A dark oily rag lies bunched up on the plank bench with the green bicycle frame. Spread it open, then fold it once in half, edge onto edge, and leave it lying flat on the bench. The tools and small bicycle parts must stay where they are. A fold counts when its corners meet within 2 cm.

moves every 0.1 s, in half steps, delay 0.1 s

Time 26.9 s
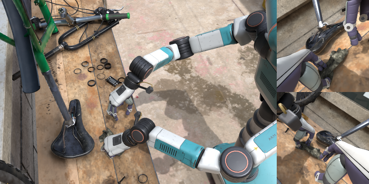C549 R484753440504599485410497456038t515521622i524574623m506574623r491532578l481532571e552734521 L478768409498599516600500508033t515475622i524427624m506427622r491469578l482468570e576715364

L510504501t500520499i500489500m500481499
L509504500t500522498i500489499m500480498
L510502501t500522497i500489499m500487499
L512502500t500521497i500489498m501493501
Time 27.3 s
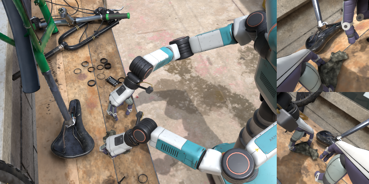C549 R484753440504599485410497456038t515521622i524574623m506574623r491532578l481532571e552734521 L480768409499599516600500508073t515497621i524413623m506405621r491469578l482468570e577715363

L509500500t500517497i500490498
L509500500t500501502
L510500501t500492503m500501501
L510500501t501489503m500502501
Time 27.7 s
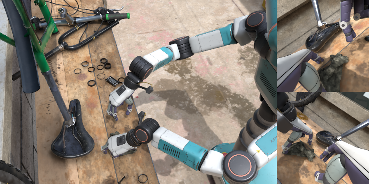C549 R484753440504599485410497456038t515521622i524574623m506574623r491532578l481532571e552734521 L482769409499599516600500508093t515513619i524402621m507399622r491469578l482468570e578716362

L510500501t500493502m499503501
L510500501m499504501
L509500500t499498501
L509502500m500503501
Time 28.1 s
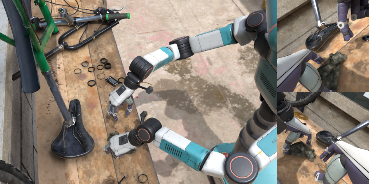C549 R484753440504599485410497456038t515521622i524574623m506574623r491532578l481532571e552734521 L484768410499599516600500508088t516504622i524402621m506401623r491469578l482468570e579716360

L509502500t499499500
L507502501
L505502502m500503500
hold
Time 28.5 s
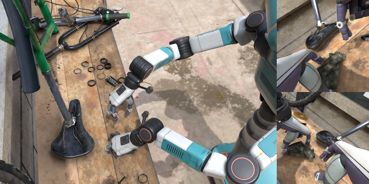C549 R484753440504599485410497457038t515521622i524574623m506574623r491532578l481532571e552734521 L485768410499599516600500508086t515502622i524402621m506401623r491469578l482468570e580716359

hold
L502498499t500501500
L502490499
L500476500
L498462501m500499500
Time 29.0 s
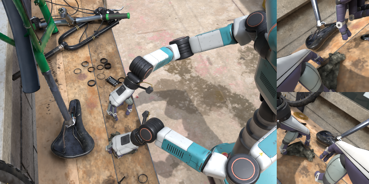C549 R484753440504599485410497457038t515521622i524574623m506574623r491532578l481532571e552734521 L486768410499599516600500508085t515503622i524402621m506403623r491469578l482468570e580716359

L500462500
L502476499m500498500
hold
hold
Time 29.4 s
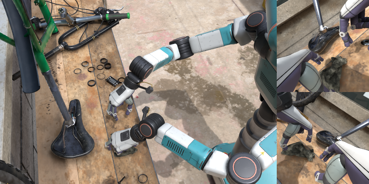C549 R484753440504599485410497456038t515521622i524574623m506574623r491532578l481532571e552734521 L485761410499599516600500508086t515503622i524402621m506402623r491469578l482468570e580713358

R497500490 L510476490499502503500i500498500
R494500481 L519456480500506504500t500497500i500501501m500503500
R495498478 L523458476500506504500t500493499i500505501m500507499
R494500485 L521474479500506504500t500490500i500509502m500510500
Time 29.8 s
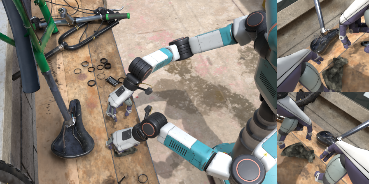C549 R483753438504599485410497457038t515521622i524574623m506574623r491532578l481532571e551733519 L487756407497599515600502506086t515503622i524401621m506402623r491469578l482468570e582711354

L512488489t500489500i500510502m500511500
Lt500490500i500508501m500511500
Lt500492500i500509501m500511500
L500498500t500494500i500510500m500511500
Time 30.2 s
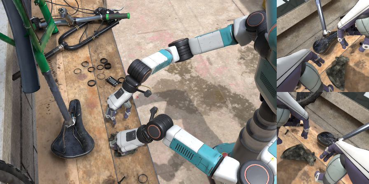C549 R482753436504599485410497456038t515521622i524574623m506574623r491532578l481532571e550733517 L490753405496599516600504503063t515491622i524412623m506414623r491469578l482468570e585710350

Lt500495500i500511500m500505500
Lt500495500i500509500m500505500
Lt500494500i500503500
Lt501500500i500501500m500501500
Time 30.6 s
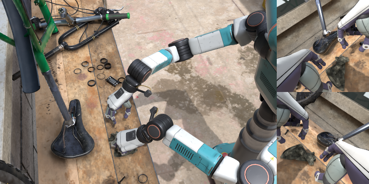C549 R482753436504599485410497457038t515521622i524574623m506574623r491532578l481532571e550733517 L490753405496599516600504503045t515484622i524424623m506424623r491469578l482468570e585710350

Lt501494498i500506499m500506498r500501498l501500499
Lt500503500i500502500m500500499r500500499l500500501
Lt499499500l500500501
Lt500498500i500499500m500500501l500500501
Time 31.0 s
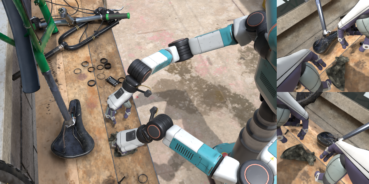C549 R482753436504599485410497457038t515521622i524574623m506574623r491532578l481532571e550733517 L490753405496599516600504503036t516479621i524428623m506428622r491469578l482468570e585710350

R500502496496504500500t500503500i500497500m500497500 L497504502500502500500t500499500i500499500m500499501
R496510489487512501500t500502500i500499500m500499500 L489514504499504498500t500496499i500502500m500501500
R494520481479520500500t500506499i500497500m500497500r500499498l501500498 L483526507501506497500t500500501i500499500m500499500
R494526481477524499500t500501500i500499500r500500499l501500500 L482532508501508497500m500499500
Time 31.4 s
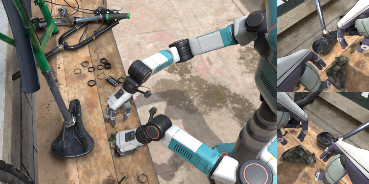C549 R482754435503598480408495460035t515523622i524573623m506573623r491532578l481532571e551735516 L489754405497599515600503502037t515479622i524427623m506427623r491469578l481468571e584710351

R496526484477524499500t500501500m500499500 L485532506500508500500
R498526488479522500500t500504500i500498500m500497500r500500498l501500500 L491530505500508500500
R499524489485516502500t500500501m500499500r500500501l500500501 L497528502500506500500
R501522490t500503500m500498500r500500499l501500500 L500524500
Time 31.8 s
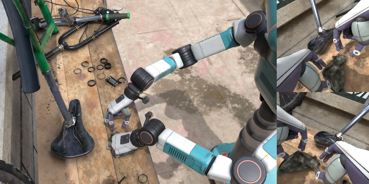C549 R481760431499593464403491478031t515525621i524571623m506571623r491531578l482532570e556742514 L486761406499599516600502496038t515479622i524426623m506426623r491469578l481468571e582713355

R500520491t500498500m500501500r500500501l500501501 L500520500
R500518491t500499500 L500518500
R501514493m500501500 L500516500
R501510497 L502512499
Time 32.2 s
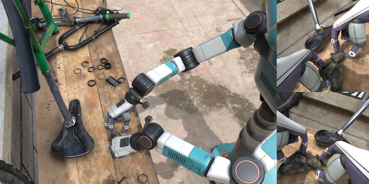C549 R480765429497592461402490481029t515526622i524570623m506570623r491531578l481532570e558745513 L485766406499599516600502494038t515479622i524426623m506426623r491469578l481468571e582715356

R502506499 L502506499
R502502499r500500499
L500502500t500500499
hold
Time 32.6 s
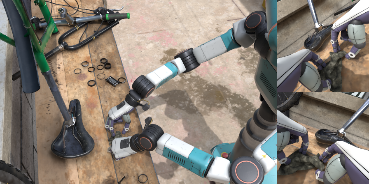C549 R480766428497592461402489481030t515525622i524570623m506570623r491531579l481533570e558745512 L485768406499599516600502494038t515479622i524426623m506426623r491469578l481468571e582715356

hold
Ri500501500 Lt499500500i500499500
Rt500504500i500497500m500497500 L503502501t500497500i500503500m500503500
Rt500505500i500496500m500496500 L504502500t500496500i500504500m500505500
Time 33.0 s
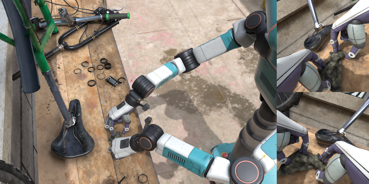C549 R480766428497592462402489481030t515525622i524570623m506570623r491532578l481533570e558745512 L485768406499599516600502494038t515479622i524426623m506426623r491469578l481468571e582715356

Rm500496500 L506502499
Rt500504500i500496500m500496500 L506502499t500496500i500504500m500505500
Rt500504500i500496500m500496500 L506502499i500504500m500504500
Rt500504500i500496500m500496500 L507502501t499497500i500504500m500504500
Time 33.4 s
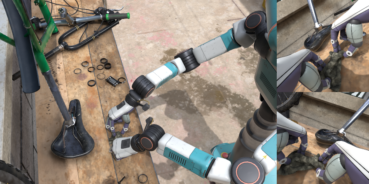C549 R480766428497592462402489481020t515531622i524565623m506565623r491532578l481533570e558745512 L486768406498599516600502495029t516475622i524431623m506431623r491469578l481468571e583716355

Rt500504500i500495499m500496500 L507502501t499497500i500504500m500504500
Rt500504500i500495499m500496500 L507502501t499497500i500504500m500504500
Rt500504500m500496500 L506502499t500497500i500504500m500504500
Rt500504500i500499500m500496500 L506502499t500497500i500505499m500504500
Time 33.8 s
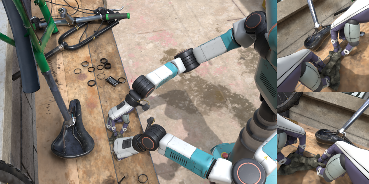C549 R480766428497592462402489481009t515535622i524559622m506561623r491532578l481533570e558745512 L487768406498599516600502494020t515471621i524436623m507436623r491469578l481468571e583716355

Rt500504500m500496500 L506502499t500497500m500504500
Rt499504500m500495500 L507502501t500497500i500504499m500504500
Rt499504500i500496499m500495500 L507502501t500497500i500501500m500504500
Rt500504500m500495500 L506502499t500497500m500504500
